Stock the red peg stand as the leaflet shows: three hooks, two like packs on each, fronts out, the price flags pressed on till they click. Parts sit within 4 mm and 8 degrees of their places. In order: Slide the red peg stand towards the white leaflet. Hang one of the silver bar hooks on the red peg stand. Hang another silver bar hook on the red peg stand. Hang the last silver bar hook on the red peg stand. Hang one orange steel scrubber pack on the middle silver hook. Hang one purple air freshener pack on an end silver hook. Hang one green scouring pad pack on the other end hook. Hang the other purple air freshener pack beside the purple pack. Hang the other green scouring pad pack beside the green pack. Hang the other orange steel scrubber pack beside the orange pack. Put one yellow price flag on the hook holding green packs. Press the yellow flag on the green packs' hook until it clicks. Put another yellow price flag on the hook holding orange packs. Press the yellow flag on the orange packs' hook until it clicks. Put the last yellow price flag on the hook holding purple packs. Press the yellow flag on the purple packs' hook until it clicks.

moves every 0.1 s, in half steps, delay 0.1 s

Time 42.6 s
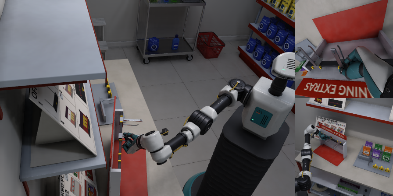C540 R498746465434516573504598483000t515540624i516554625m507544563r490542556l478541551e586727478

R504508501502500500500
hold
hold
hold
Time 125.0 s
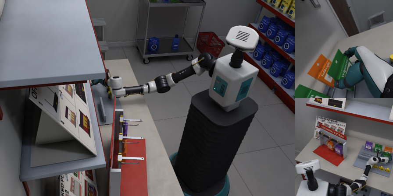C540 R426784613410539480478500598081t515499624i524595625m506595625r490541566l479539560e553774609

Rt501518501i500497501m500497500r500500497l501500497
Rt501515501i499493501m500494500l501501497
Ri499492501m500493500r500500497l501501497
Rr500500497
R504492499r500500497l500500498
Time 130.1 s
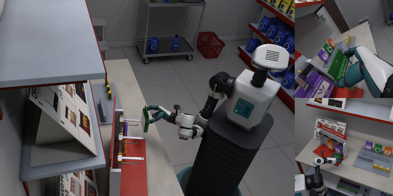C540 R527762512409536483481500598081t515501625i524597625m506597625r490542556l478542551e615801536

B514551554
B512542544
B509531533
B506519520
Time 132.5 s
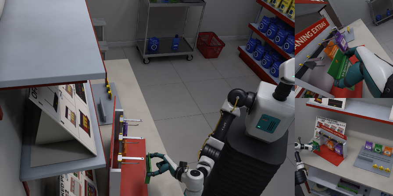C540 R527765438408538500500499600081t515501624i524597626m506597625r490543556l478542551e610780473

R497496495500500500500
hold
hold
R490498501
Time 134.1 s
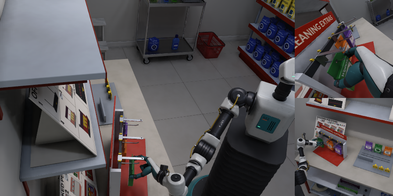C540 R508767436407538502502499600082t515500624i523597626m506597625r490543557l478541552e600770469

R465496501
R477496500
R490496501
R498500500
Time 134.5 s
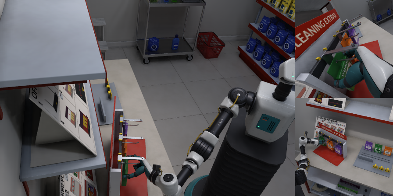C540 R501767436408538502502499600082t515500624i523597626m506597625r490543557l478541552e595764467

R502504501
hold
hold
hold
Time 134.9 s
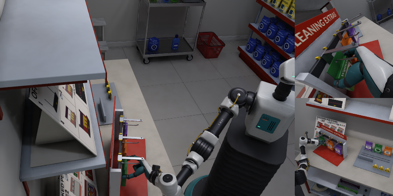C540 R500768436407538502502499600082t516500624i524597626m506597625r490543557l478541552e595764467

Rt499506500i500497500m500498500
Rt499502500i500499500m500499500
Rt500499500i500501500m500501500
Rt500497500i499502501m500503500
Rt500495500m500505500
Rt499487498i500505499m500509500r500500502l501498502
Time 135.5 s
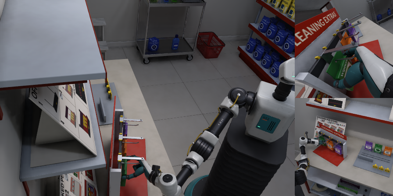C540 R500768436408538502502499600086t517498624i524599626m506598625r490543557l478541552e595764467

Rt499489498i500507498m500507500r500497504l501498503
Rt499495499i500506498r500497504l501499505
Ri500502499r500500502
Rr500500502l500500503
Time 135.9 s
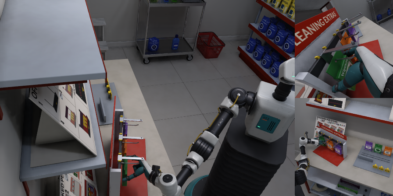C540 R500768436408538502502499600096t516486622i523606624m506607625r490540561l479539555e595764467

Rr500500502
Rr500499503l500500502
R502496501r500500502
Rr500500502
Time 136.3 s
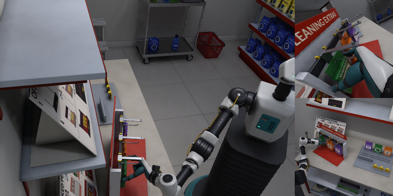C540 R501768436408538502502499600096t516488623i523602626m506607625r490540564l478539559e595764467

hold
Rr500500501
hold
hold
hold
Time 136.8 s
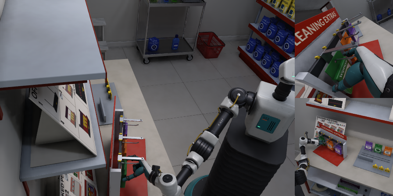C540 R500768436408538502502499600096t516488623i523602626m506607625r490540566l478539559e595764467

hold
R506496500
R521496501
R540496502
R567496504
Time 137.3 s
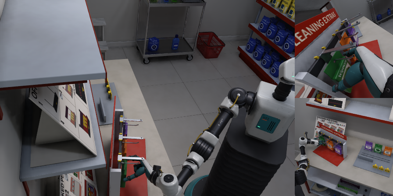C540 R502768436408538502501499600096t516488623i523602626m506607625r490540566l478539559e596765467

R586496507
R599498510
R599500522500498500500
R573508552500490498500
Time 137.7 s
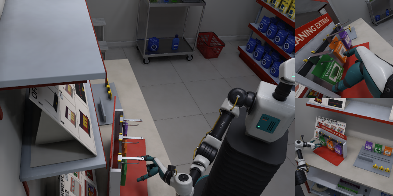C540 R519768437408538501501499600096t515488623i523602626m506607625r490540566l478539559e604775471

R544514584500484494500
R521518606502480491500
R514518612502478491500
R516518610502478491500
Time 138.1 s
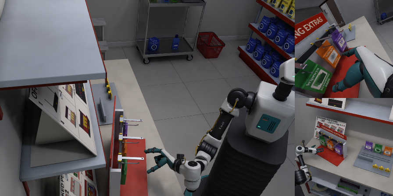C540 R527772453410542491489499599096t515488623i523602626m506607625r490540566l478539559e611789486

R515514601502478493500
R516512587502480493500
R512510573503484495500
R509506553501490496500
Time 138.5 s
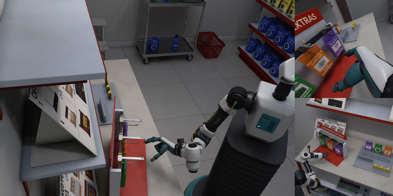C540 R530776472415547477474499596096t515488623i523602626m506607625r490540566l478539559e609796514

R507502535501494498500
R506500517
hold
R502496500
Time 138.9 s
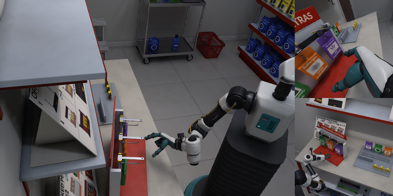C540 R531777478416549474470498595096t515488623i523602626m506607625r490540566l478539559e606795528

hold
hold
hold
hold
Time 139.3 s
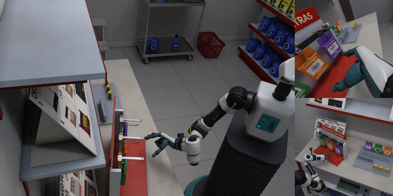C540 R531777478416549475470498595096t515488623i523602626m506607625r490540566l478539559e606795528

hold
hold
hold
hold
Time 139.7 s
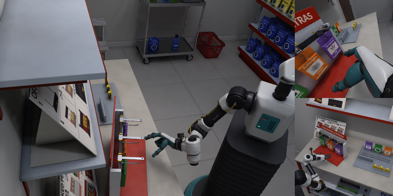C540 R531777478416549475470498595096t515488623i523602625m506607625r490540566l478539559e606795528

hold
hold
hold
hold
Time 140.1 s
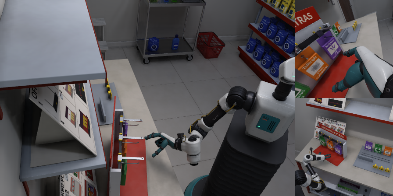C540 R531777478416549475470498595096t515488623i523602625m506607625r490540566l478539559e606795528

hold
hold
hold
hold
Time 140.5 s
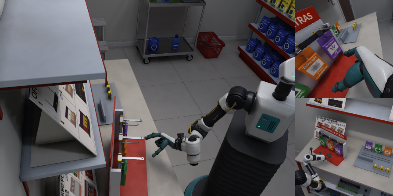C540 R531777478416549475470498595096t515488623i523602625m506607625r490540566l478539559e606795528

hold
hold
B499499499
B498495497
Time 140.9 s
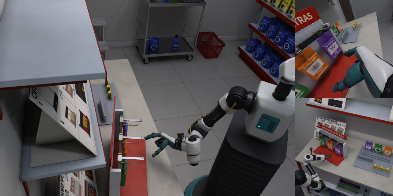C540 R531777478416549475470498595096t515488623i523602625m506607625r490540566l478539559e606795528

B495488493
B492481489
B489474485
B487468482
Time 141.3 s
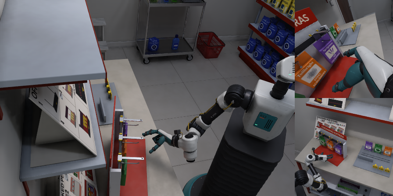C540 R526777486416549477472498596096t515488623i523602625m506607625r490540566l478539559e603794533

B485464480
B483461478
B482459476
B482457475
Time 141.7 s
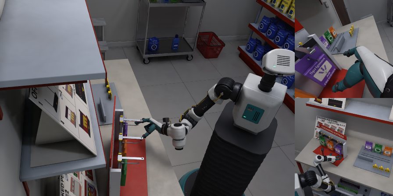C540 R514777508415549482478498598096t515488623i523602625m506607625r490540566l478539559e594794549

B482457475
B482459476
B483461478
R506494499500500500500 B485465480
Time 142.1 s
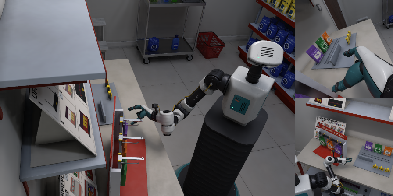C540 R502777535414549488485498599096t515488623i523603625m506607625r490540566l478539559e586795570

B487469482
B489474484
B492480488
B495487493
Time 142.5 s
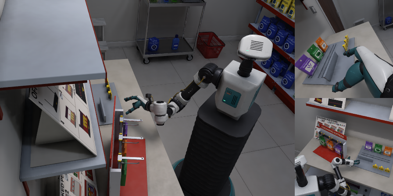C540 R496777554413549492490499599096t515488623i523603625m506607625r490540566l478539559e580795586

hold
hold
hold
B500500500
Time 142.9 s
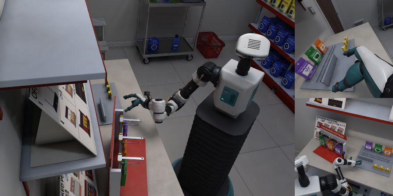C540 R495776557413549493491498600096t515488623i523603625m506607625r490540566l478539559e579795590

hold
hold
hold
hold
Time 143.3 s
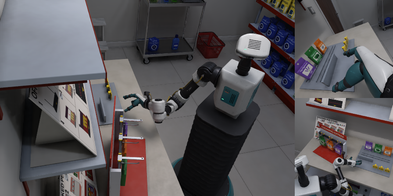C540 R494777558413549493491498600096t515488623i523603625m506607625r490540566l478539559e578794590

hold
hold
hold
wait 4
R475498498500498500500t500503501i501500500m500497500
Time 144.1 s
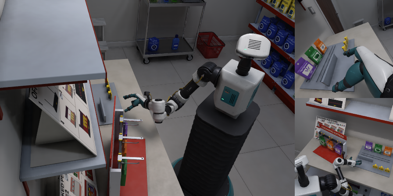C540 R494777557413549493491498600096t515488623i523603625m506607625r490540566l478539559e578794590

R444500498501496498500
R409502498501494496500
R393502500501494496500m500499500
R385502501499492496500i500502499
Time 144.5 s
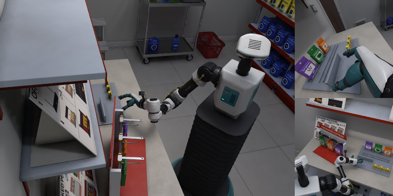C540 R484777557414550491489498599096t515490623i524601626m506604625r490540566l478539559e571791591

R383500501499492494500
R383500501500492494500
R383498501500492494500
R384500497499492494500i500504499
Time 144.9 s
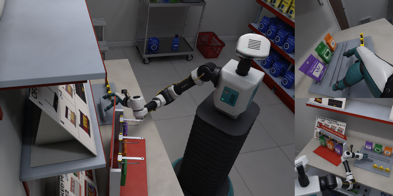C540 R461778557416553487484499599096t516490624i524599626m506604625r490540566l478539559e559783589

R389498493499492494500
R402498488500494494500
R420496485501496496500
R442494484501498498500
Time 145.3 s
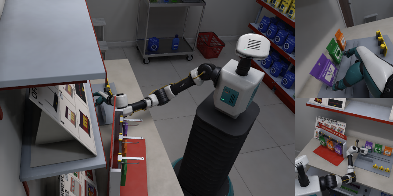C540 R438780556420557483479500598096t516490624i524603625m506604625r490540566l478539559e549775577

R464496487501498498500
R483496492
hold
hold
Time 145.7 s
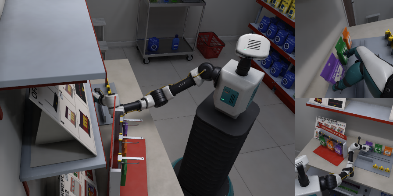C540 R429780554421559483478500598096t516490624i524603625m506604625r490540566l478539559e545769568

R504494499
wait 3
R502494501
hold
hold
R489504499498500500500t500497499i500503499m500503500
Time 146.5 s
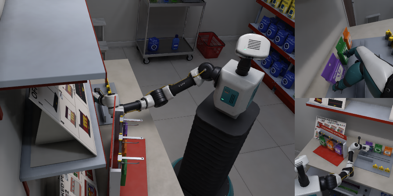C540 R429779554421559482478500598096t516490624i524603625m506604625r490540566l478539559e545769567

R474512496
R467516492
R469514491
R475512492
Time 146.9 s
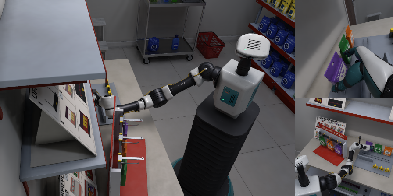C540 R424782553421559482478500598096t516488623i524606624m506606625r490540566l478539559e543765563

R482508494
R493504496
hold
R504496501
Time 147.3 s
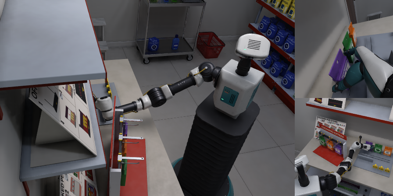C540 R419785551421559482478500598096t516488623i524606624m506606625r490540566l478539559e540759557

hold
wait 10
Rt499511502i500495501m500494500
Rt499517502i500488501m500488500
Rt500510501i500487501m500488500
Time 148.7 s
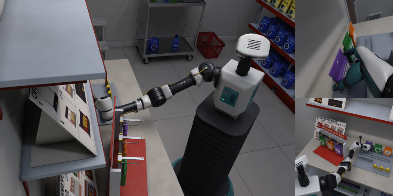C540 R419785551421559482478500598096t515490623i524604625m506605625r490540566l478539559e540759557

Rt500501500m500494500
Rt501504501i500502500m500501500
Rt501512502i500501501m500501501r500500497l501500497
Rt500516501i499499501m500499500
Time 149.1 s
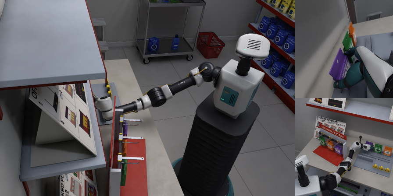C540 R419785551421559482478500598083t515498624i524596625m506597625r490540566l478539559e540759557

Rt500512501i499494501m500496500r500500497
R504492501i499491502m500493500r500500497l501500497
R504478501i500492501
R506460500t500512500m500494500r500500497
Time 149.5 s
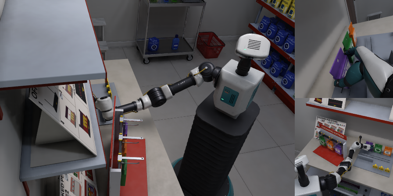C540 R419784551421559482478500598082t515500625i524597626m506597625r490540561l479539555e540759557

R509432504m500495500r500501497l500500498
R516416506
R530424513496496501500
R546450519492492502500t501513501i499495501r500501498l500501498
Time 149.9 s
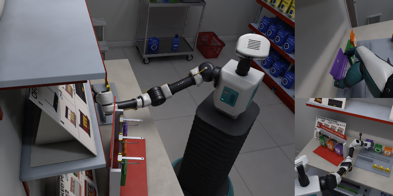C540 R421772552421559482478501598081t514500624i524596626m506596625r490541558l479539553e540759559

R555468523493490504500
R568470530495492503500
R584472538r499501499l500501499
R598474545500502498500
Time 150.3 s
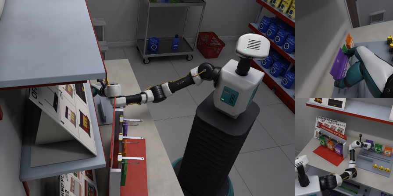C540 R432765557421556475472504596081t515500625i523597626m506596625r491541557l479540551e543768575

R604476550503506495500
R597480548505510497500
R585484542505512497500
R566488531501512498500
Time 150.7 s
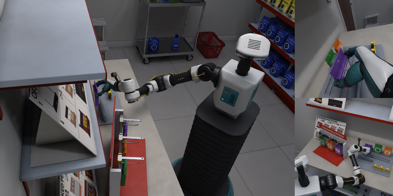C540 R451762566421558479477503597081t515500625i523597626m506596625r490542556l478541551e547767601

R546490519502508500500
R530494511500506500500
hold
hold
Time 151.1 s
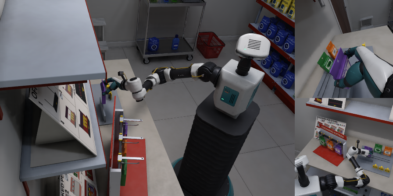C540 R460761570420558484482502598081t515500625i523597626m506596625r490542556l478541551e548759613

hold
hold
hold
B498502502
B494508508
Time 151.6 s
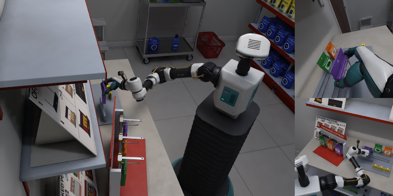C540 R460761570420558484482502598081t515500625i523597626m506596625r490542556l478541551e548758613

B487517516
B480527524
B474534532
B469540538
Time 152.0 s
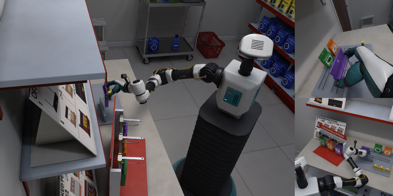C540 R466762562421559481478503598081t515500625i523597626m506596625r490542556l478541551e553758609

B465545543
B463548544
B462548545
B463546544
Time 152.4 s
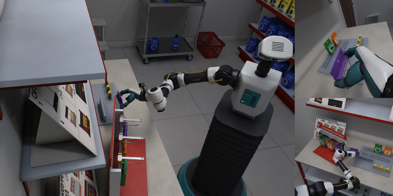C540 R490761541424558472467502594081t515500625i523597626m506596625r490542556l478541551e570758598

B466543542
B470538536
B476532530
B482524522
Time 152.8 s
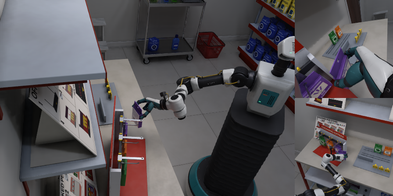C540 R516761523428558463456502590081t515500625i523597626m506596625r490542556l478541551e588758588

B489515514
hold
hold
hold
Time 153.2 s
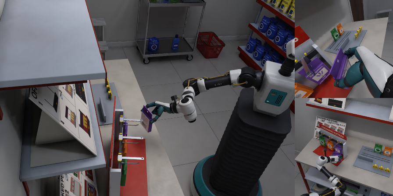C540 R526760517429558459452503588081t515500625i523597626m506596625r490542556l478541551e595758585

hold
hold
hold
hold
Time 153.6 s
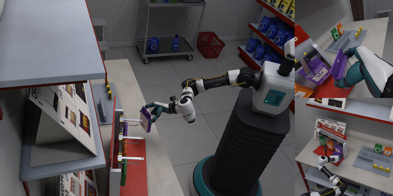C540 R525761517430558460452502588081t515500625i523597626m506596625r490542556l478541551e595758585

hold
R502502491500508500500
R503508481499516502500t501511501i500495501m500496500r500501500l500501500
R507516463500526500500t501509501m500497500
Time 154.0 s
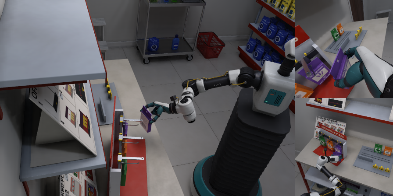C540 R525761517429558461453502588081t515500625i523597626m506596625r490542556l478541551e596761583

R509516454502532501500t500508501i500496501
R509514446502536501500m500498500
R509512446503536503500t500508501
R503508448503534503500t501507501
